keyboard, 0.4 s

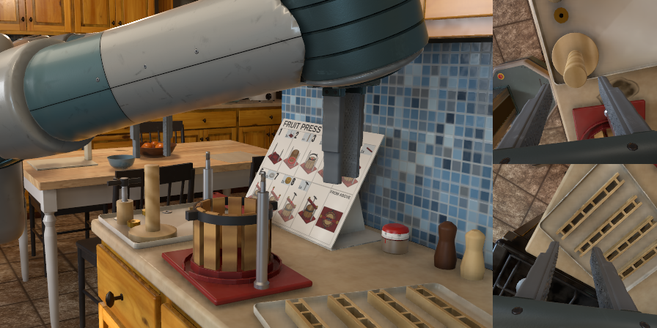R 135 155 796, 0 100 0, 58 0 81, 44. L -223 224 1372, 0 100 -1, 89 0 46, 64. Base. Camera 443, 0 18 98, 100 -1 0

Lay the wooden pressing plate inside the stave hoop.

L> f2 w1
